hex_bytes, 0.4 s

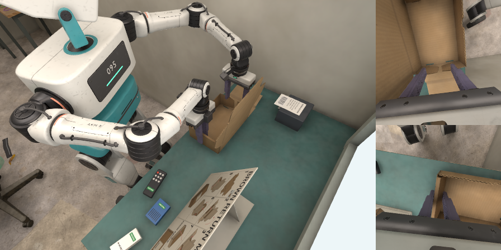R 8 789 499, 3 99 -16, 63 11 77, 25. L 163 743 666, 2 100 0, -76 2 65, 74. Base. Camera 826, -6 81 59, 100 7 0

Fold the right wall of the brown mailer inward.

8047FB7E66D680480CEE3800800800800800800680800800800
